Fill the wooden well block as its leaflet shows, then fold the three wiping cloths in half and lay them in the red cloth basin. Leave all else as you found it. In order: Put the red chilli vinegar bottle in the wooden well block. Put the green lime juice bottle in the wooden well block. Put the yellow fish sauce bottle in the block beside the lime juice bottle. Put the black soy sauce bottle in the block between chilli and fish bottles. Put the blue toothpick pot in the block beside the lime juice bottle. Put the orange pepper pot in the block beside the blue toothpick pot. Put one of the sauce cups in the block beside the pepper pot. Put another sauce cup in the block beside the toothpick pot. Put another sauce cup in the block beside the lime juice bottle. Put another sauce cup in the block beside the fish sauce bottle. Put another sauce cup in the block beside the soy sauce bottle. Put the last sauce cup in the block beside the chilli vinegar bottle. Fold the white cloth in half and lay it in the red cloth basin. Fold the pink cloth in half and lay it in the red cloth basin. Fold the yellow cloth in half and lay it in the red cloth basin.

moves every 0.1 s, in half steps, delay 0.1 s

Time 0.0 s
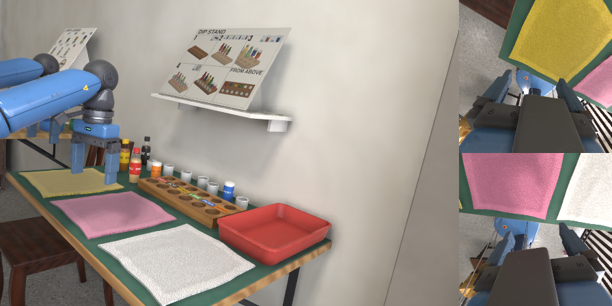C510 R427557439500600500591500458094e381524378 L356557514500600500591500458094e308517454

hold
R501494504504498499500 L494494502502500499500
R502484511508498497496 L483486507508500497496
R503474519514496496500 L469476511513500494500
R507464529522494493497 L457468514516500492493
R508458533526492492500 L449464517519500492500
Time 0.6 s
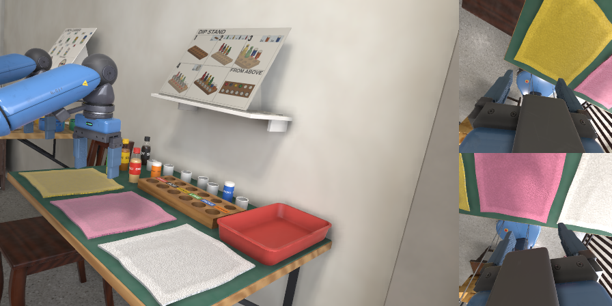C510 R428553442502600509592501461087e381524378 L352553516503600507591500458087e305518451

R508456533526492492497 L449462517519500492497
R508456533526494492500 L450462519519500492500
R509458532526494492500 L450462519519500492497
R509458532525492491500 L450462519519500492500
R508456533525492491495 L452460518519500492500
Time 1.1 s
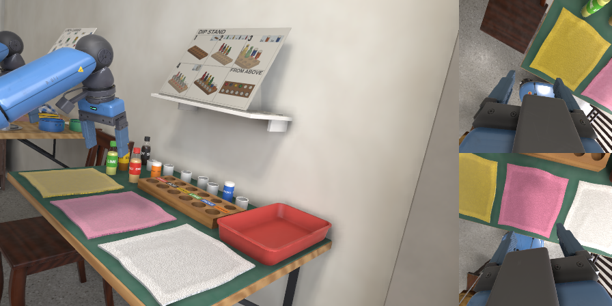C510 R430541451509594533595503468084e381524378 L337543521511596525591500458081e296521445

R506454534526492492500 L451460516521500491500
R508454533526492492497 L449460517521500491495
R508454533526494492500 L449462517518500491500
R508456533524494493497 L450462519518500491497
R508456533524492493500 L450460519519500492500
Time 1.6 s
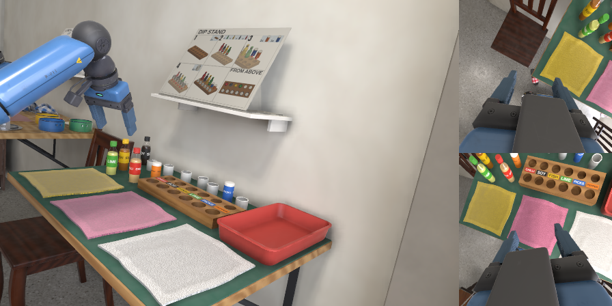C510 R432529461512582556597503475073e381524378 L323532526520589542591499458073e290523439

R508454533526492492500 L450460519519498492500
R507458529523494492500 L455464515519498492500
R506464523520494494497 L461468514516500494497
R502472518516494494500 L469474511511500495500
R502480513511496495500 L478482507509500496500
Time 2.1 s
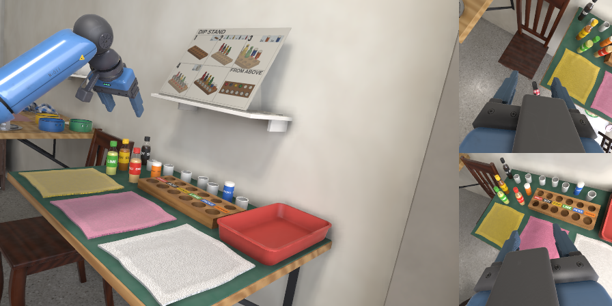C510 R434518469513568573598501482070e382524379 L311522530526579556591500458070e286524435

R503488508506500498500 L488492503
R502496503503500501500
hold
hold
L500498500
B501496496
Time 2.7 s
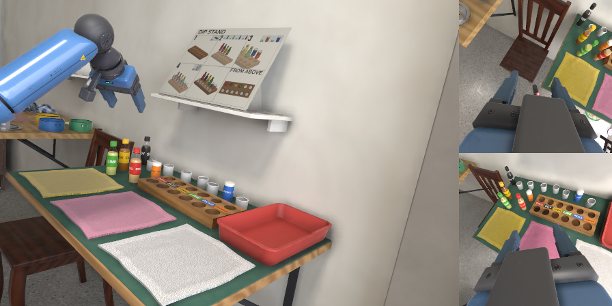C510 R435516470513564575599500483070e382524379 L309520531527577558591500458070e286524434

B503485484
B505470469
B507458456
L520496494 B508449447
B509444442
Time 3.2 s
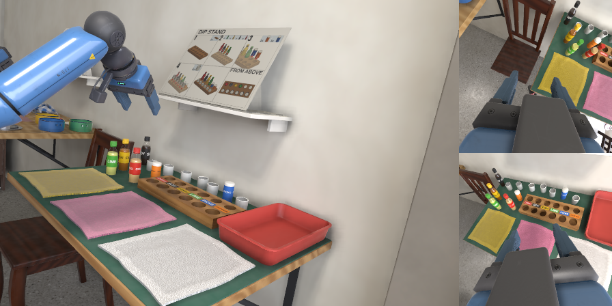C510 R451515458520565574597499475070e392524372 L331520530532577555587499450070e301524434

B508445442
B507451447
B506460457
B505473470
B502487484
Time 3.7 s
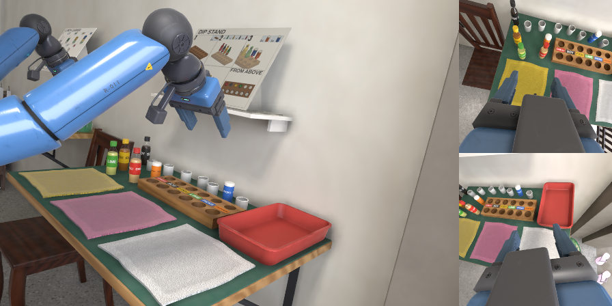C510 R494516420533564569590501456070e416524349 L391520514542577548575501434070e340524429

hold
hold
hold
hold
hold
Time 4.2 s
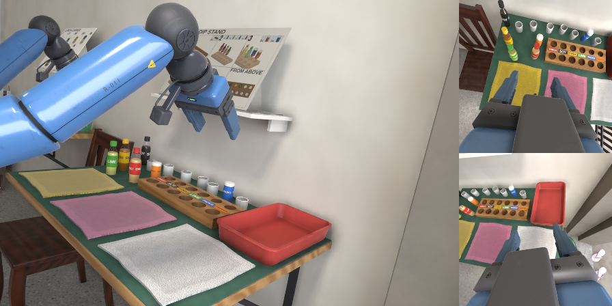C510 R495515416536565567588500453070e417524346 L395520513544577547573500432070e344524428

B500500500
B502500500
B508500500
B516500500
B523501500
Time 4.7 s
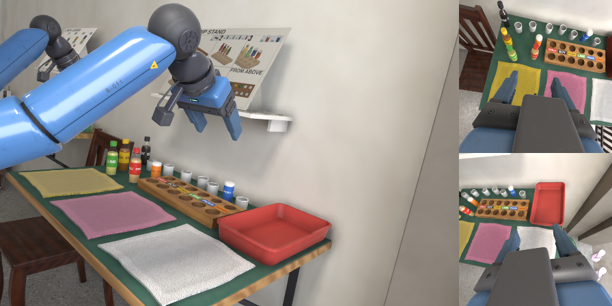C510 R497515415536564568588500453070e418524347 L397519513544577547573500432070e345524429

B529500500
B533500500
B535500500
B534500500
B532500500
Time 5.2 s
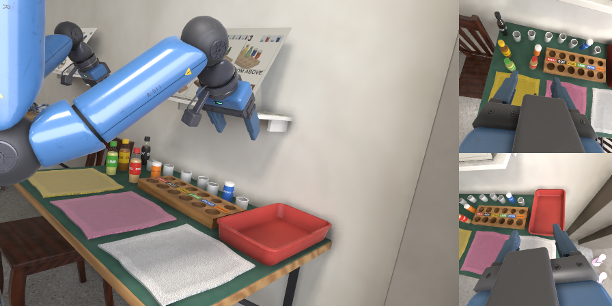C510 R508516428536565568588500453070e429524359 L408520525543577547573500432070e356524441

B527500500
B521500500
B515500500
B508500500
hold
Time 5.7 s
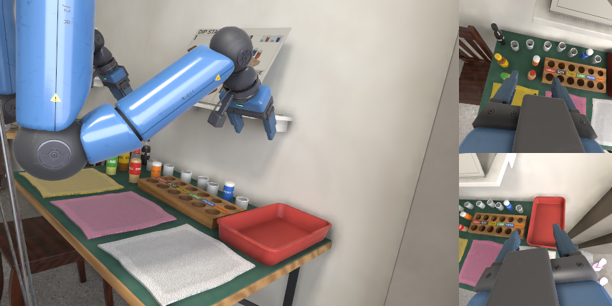C510 R518516439536565567588500453070e439524369 L418520536543577547573500432070e365524451

hold
hold
hold
hold
hold
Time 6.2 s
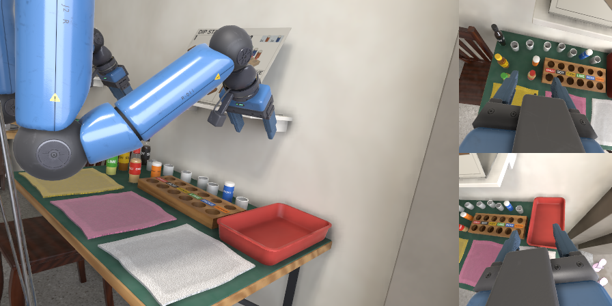C510 R517515438536564568588500453070e439524369 L417520535544577547573500432070e365524451

R501504502 L501504502
R499512498e500514500 L499512498e500514500
R498524497e501528502 L498524497e501528502
R499536498e500538500 L499536498e500538500
R501546502e496540498 L501546502e498540497
